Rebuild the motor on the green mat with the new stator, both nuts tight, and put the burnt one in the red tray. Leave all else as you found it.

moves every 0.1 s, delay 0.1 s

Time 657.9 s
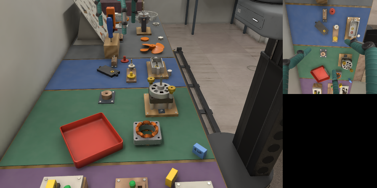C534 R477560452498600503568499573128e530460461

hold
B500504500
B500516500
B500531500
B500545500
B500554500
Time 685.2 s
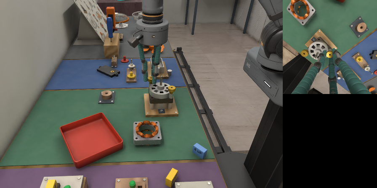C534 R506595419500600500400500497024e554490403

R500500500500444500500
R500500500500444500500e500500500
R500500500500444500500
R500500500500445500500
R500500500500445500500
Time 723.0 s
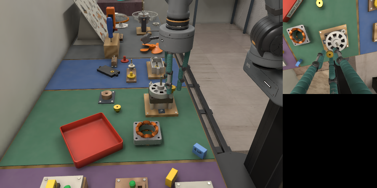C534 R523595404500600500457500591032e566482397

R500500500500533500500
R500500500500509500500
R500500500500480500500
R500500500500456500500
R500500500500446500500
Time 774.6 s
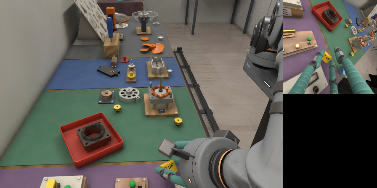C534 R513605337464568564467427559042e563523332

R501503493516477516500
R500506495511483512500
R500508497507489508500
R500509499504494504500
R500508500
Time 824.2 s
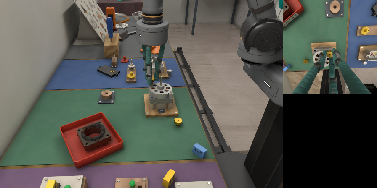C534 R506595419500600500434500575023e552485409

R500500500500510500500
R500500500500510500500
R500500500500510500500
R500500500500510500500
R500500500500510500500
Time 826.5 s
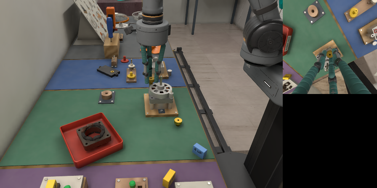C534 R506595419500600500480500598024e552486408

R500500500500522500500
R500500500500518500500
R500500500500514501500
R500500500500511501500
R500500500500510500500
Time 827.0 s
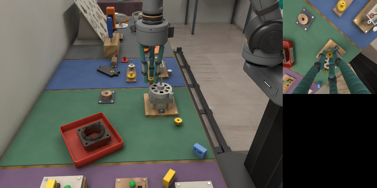C534 R506595419500600500513500599024e552486407

R500500500500509500500
R500500500500509500500
hold
hold
hold
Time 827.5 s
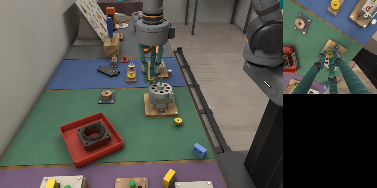C534 R506595419500600500526500597024e552487407

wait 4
R500500500500503500500
R500500500500505500500
R500500500500509500500
R499500499500512500500e502505493
R499500499500513500500e505513487
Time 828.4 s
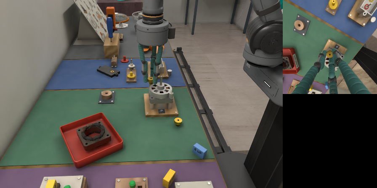C534 R506595419500600500532500595024e552487407

R499500499501512501500e509519485
R499500499501510501500e511525487
R499499499500510501500
R499499499500510501500
R498499500500511500500e519555497
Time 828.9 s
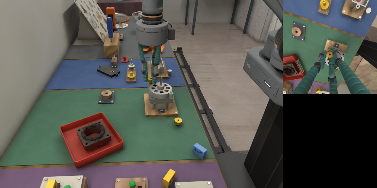C534 R506595419500600500549500587023e556496401

R498499500501511501500e517569501
R499499500501512502500e515564504
R499499500501513502500e510552504
R500500500500512502500e503538505
R500500500500511501500e501526503
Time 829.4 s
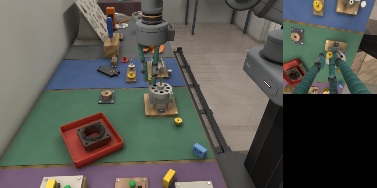C534 R506595419501600500561499579024e562523402

R500500500500510501500e500522502
R500500500500509500500e498519501
R500500500500508500500e497516501
R500500500500507500500e497516501
R500500500500505500500
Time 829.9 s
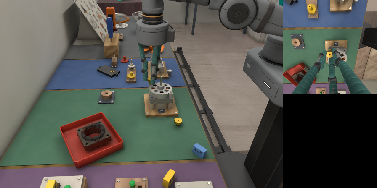C534 R506595419500600500573500569024e561534403

Re498507500
R500500500500501500500
hold
hold
R500500500500499500510
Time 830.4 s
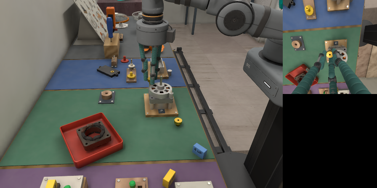C534 R506595419500600500576500565024e560538403

R500500500501495500509e503494498
R500500499500479500500
R500499499500462500500
R500499500500455500500
R500500501500454500500
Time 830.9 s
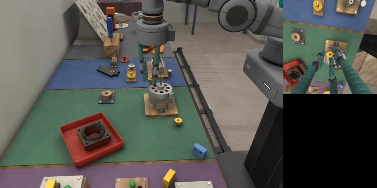C534 R506595419500600500553500585033e561534403

R500500500500453500500
R500500500500457500480
R500500500500472500500
R500500501500489500500
hold
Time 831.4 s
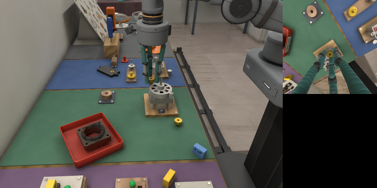C534 R506595419500600500480500598025e562529402

hold
R500500500500502500500
R500500500500505500500
R500500500500512500500
R500500500500520501500
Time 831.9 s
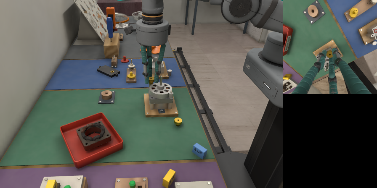C534 R506595419500600500481500598024e562529402

R500500500500524501500
R500500500500524500500
R500500500500526500500
R500500500500526500500
R500500500500495500500
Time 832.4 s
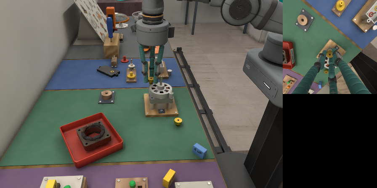C534 R506596419500600500514500599024e562531402

hold
hold
hold
hold
R500500500500500500510
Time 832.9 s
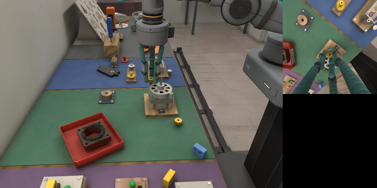C534 R506596419500600500514500599023e562530402

R500500500500500500509
hold
R500499500
hold
R500500500
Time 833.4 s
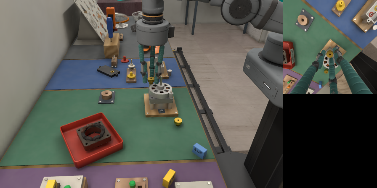C534 R506595419500600500514500599033e562530402

hold
hold
R500498500
R500490500
R501480500500497500503
R502469497500489500500
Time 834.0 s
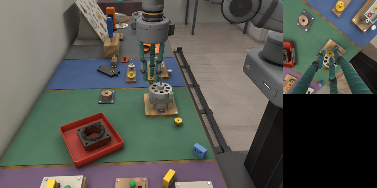C534 R506594419500600500514500599033e562529402

R504463492500478500500
R510467483500464500500
R516476474500452499500e518469485
R520489468501447499500e526463480
R522501465501445500500e528459479
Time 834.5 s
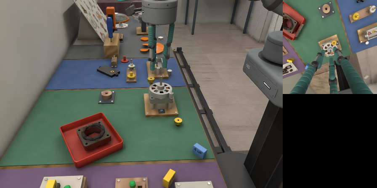C534 R510577412500600500463500593036e567514398

R522510463500444500500e526464480
R522514465500444499500e520470481
R521520468500444499500e514474483
R519525471500444499500e509480485
R516531476500445499500e503491489
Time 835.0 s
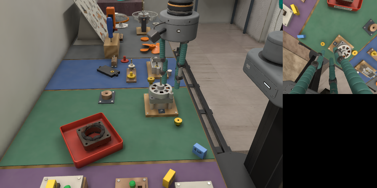C534 R521583394499600501401499513036e579496387

R513536481500445499500e497500492
R508539488500448499500e491505495
R504540495500452500500e486510498
R501534498499464500500
R501524500499479500500
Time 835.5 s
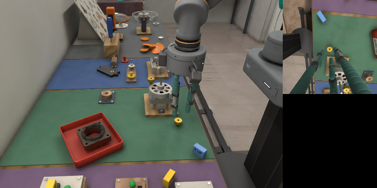C534 R527604385500600501440501420036e576496383

R501512500500490500500
hold
hold
hold
R499506500
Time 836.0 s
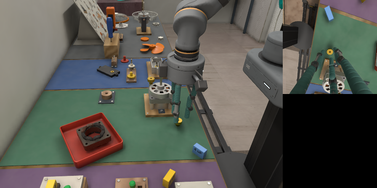C534 R527609385500600500451501413036e574498383

R499512500
R500513500
R500510500
R501506500
hold
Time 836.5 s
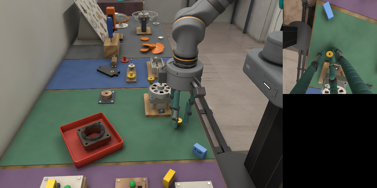C534 R527614385500600500451501413036e572501383

hold
R500500500500500500482
hold
hold
hold
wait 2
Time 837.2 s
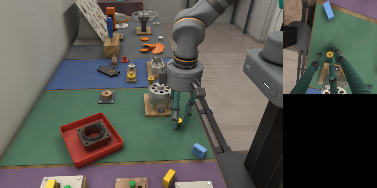C534 R527614385500600500451501413032e571501383

hold
hold
hold
hold
hold
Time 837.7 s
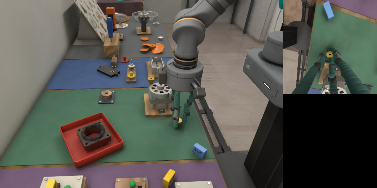C534 R527614385500600500451501413024e571501383

hold
R500493500500498500500
R500486500500494500500
R500482501500485500500
R500481501500475500500
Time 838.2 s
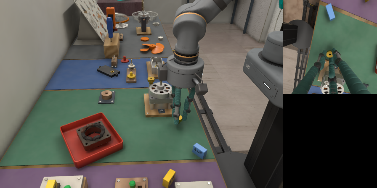C534 R527611385500600500454500411024e573500383

R499481501500464500500
R499481502500455499500
R499481503500450499500e506495502
R499481505500448500500
R500482507500447500500
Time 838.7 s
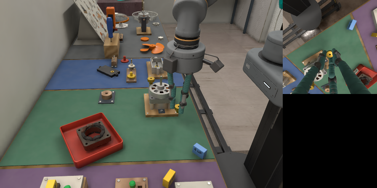C534 R527600386500600500532500405024e576495384

R498483508501448500500
R497484508501448499500
R498484509500448499500
R497485512500447500500
R497487513500447500500
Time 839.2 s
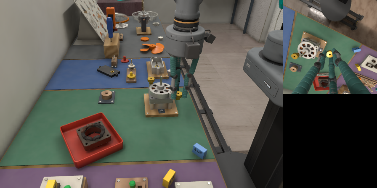C534 R526591390500600500594500465024e578490385

R497488514501448500500e499500505
R497488514501448500500
R497489515500448500500
R496491515500451500500
R495495508500466500500
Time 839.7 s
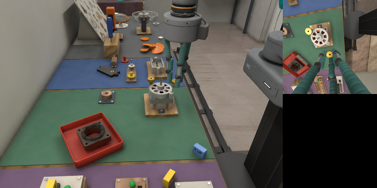C534 R524585397500600500582500558024e578488388

R498499503501483500500
R500501503501492500500e490479511
R500502504500494500500e491479515
R500502508499494499500e493485519
R501501507498494499500e495492517
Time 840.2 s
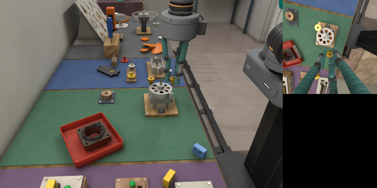C534 R523584400500600502555499584024e575483391

R502500502499494500500e497496513
R500501500500494500500e499497512
R499501502500494500500e498498512
R500501503499494500500e498499513
R500501502499494500500
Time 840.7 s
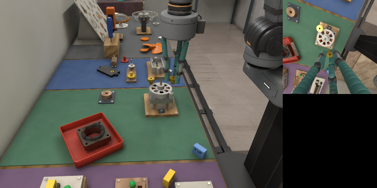C534 R523584402500600501545499589024e574480398

R500501502500494500500
R499501502500494500500
R499500502500494500500
R499501502499493500500
R500507502499488500500
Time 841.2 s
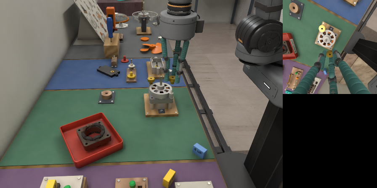C534 R523585403500600501534500594024e573480404

R500513502499483500500
R500515502499485500500e487501523
R501513501499492500500e489501513
R501507499500497500500e494501505
R500502499500499500500
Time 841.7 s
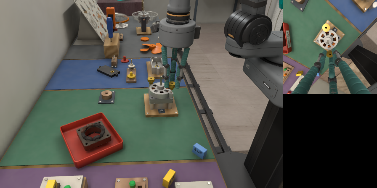C534 R523591404500600500513500599024e568480414

hold
R500500500
hold
hold
R500502500500497500500
R500503500500494500500
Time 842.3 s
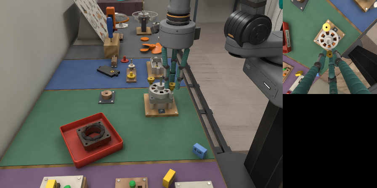C534 R523592404500600500513500599024e567480414

R500504500500494500500
R500504500500496500500
R500504500500498500500e495501506
R500504500500499500500e495501506
R500503500
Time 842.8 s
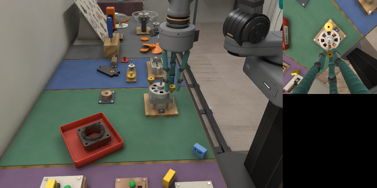C534 R523594404500600500505500600024e565480416

hold
hold
R500502500500523500500e500501501
R500502500500546500500
R500502500499555500500
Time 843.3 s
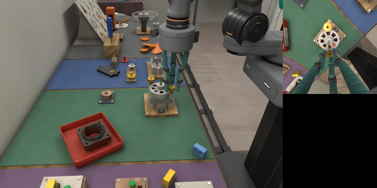C534 R523594404500600500517500599024e564481417

R500502500500556500500
R500502500500557500500
R500502500500556500500
R500502500500555500500
R500502500499554500500
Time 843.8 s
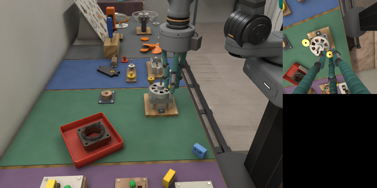C534 R523594404500600500593500536024e565481414

R500502500499555500500e501500487
R500502500500556500500
R500502500500557500500
R500502500500556500500
R500502500500556500500
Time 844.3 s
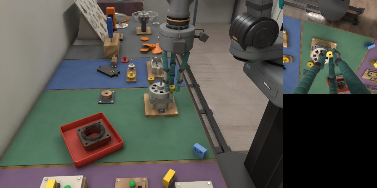C534 R523594404500600500585500447024e566480408

R500502500500556500500
R500502500499556500500
R500502500499556500500
R500502500500556500500
R500502500500556500500
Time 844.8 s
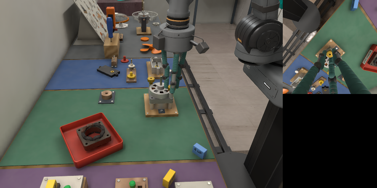C534 R523594404500600500487500401024e566481404

R500502500500557500500
R500501500500557500500
R500501500500556500500
R500501500500557500500
R500501500500556500500
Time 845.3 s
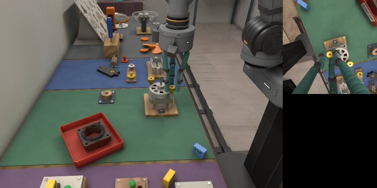C534 R523594404500600500413500452024e567481400

R500501500500556500500
R500501500500557501500
R500501500500557501500
R500501500500556500500
R500501500500556500500
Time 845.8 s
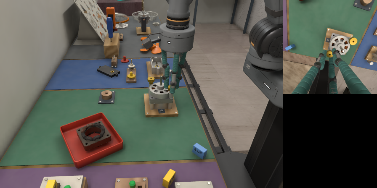C534 R523594404500600500420500560024e567482397

R500501500500557500500
R500501500499554500500
R500501500500535501500
R500501500500513500500
hold
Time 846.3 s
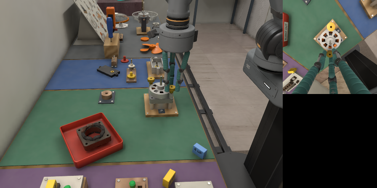C534 R523594404500600500500500600024e568483396

R500501500500500500500
hold
R500501500500500500510
R500501500500499500509
R500500500500495500500
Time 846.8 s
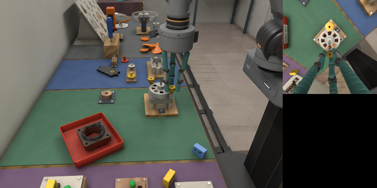C534 R523595404500600500502500600028e568483396

R500499500500477500500
R500499501500457500500
R499500501500448500500
R500501500500446500500
R500500499500445500500
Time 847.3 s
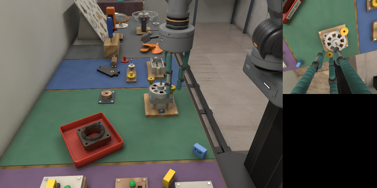C534 R523594404500600500442500581033e567483397

R500500500500446500500
R500500500500446500500
R500500500500446500500
R500500500500445500500
R500500500500445500500
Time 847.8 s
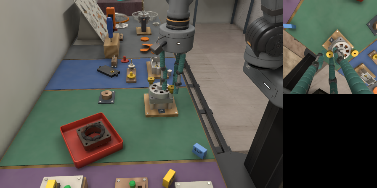C534 R523594404500600500400500492033e567482399

R500500500500446499500
R500500500500445499500
R500500500500446500500
R500500500500446500500
R500500500500445500500
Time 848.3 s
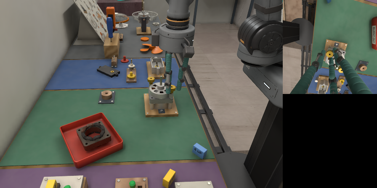C534 R523594404500600501454501411033e567481402

R500500500500445499500
R500500500500446499500
R500500500499445500500
R500500500499445500500e499499506
R500500500500445500500
